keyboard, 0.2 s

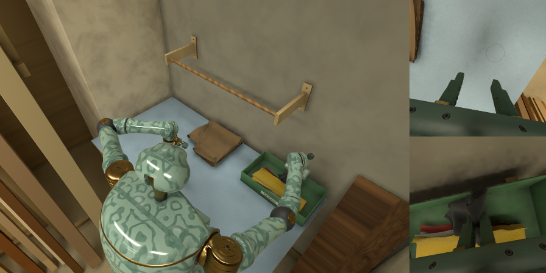R 453 1046 753, 29 92 27, 70 -1 -72, 9. L -190 988 842, 0 100 1, -63 0 -77, 49. Base. Camera 1158, -2 70 71, 100 2 0

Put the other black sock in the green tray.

R> d9 f14 s9 x4
